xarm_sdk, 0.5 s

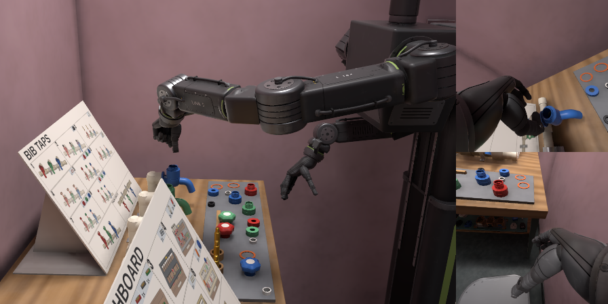R 207 -198 -25, -3 54 -84, 84 -44 -31, 81, tips 13 -10 103, 18 89 104, 3 90 105, -11 90 102, -24 88 86. L 587 -91 157, 0 0 -100, -26 97 0, 17, tips 14 -19 90, 14 -60 92, 6 -37 62, -8 -34 55, -18 -32 50. Camera 573 1100 570, -11 -94 -33, -99 10 3
right.set_servo_cartesian([207.3, -198.2, -24.7, -159.6, -26.2, 52.8])
right.set_gripper_position(850)
right.move_thumb(12.6, -10.4, 103.3)
right.move_index(17.7, 89.0, 104.3)
right.move_middle(3.3, 89.6, 105.3)
right.move_ring(-10.5, 89.9, 102.2)
right.move_little(-23.7, 87.8, 85.8)
left.set_servo_cartesian([586.8, -91.4, 156.8, 180.0, 0.0, -165.0])
left.set_gripper_position(176)
left.move_thumb(14.1, -19.2, 90.2)
left.move_index(13.9, -60.0, 91.8)
left.move_middle(5.5, -36.9, 62.3)
left.move_ring(-8.1, -34.0, 55.4)
left.move_little(-18.2, -32.5, 49.5)

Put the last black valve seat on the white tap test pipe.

right.set_servo_cartesian([207.2, -198.2, -24.7, -159.7, -26.1, 53.0])
left.set_servo_cartesian([549.8, -77.1, 130.4, 179.9, -0.1, -157.4])
left.set_gripper_position(191)
left.move_thumb(13.9, -18.3, 90.5)
left.move_index(13.9, -61.0, 91.8)
left.move_middle(5.6, -36.9, 61.8)
left.move_ring(-8.1, -34.1, 54.8)
left.move_little(-18.1, -32.5, 49.5)
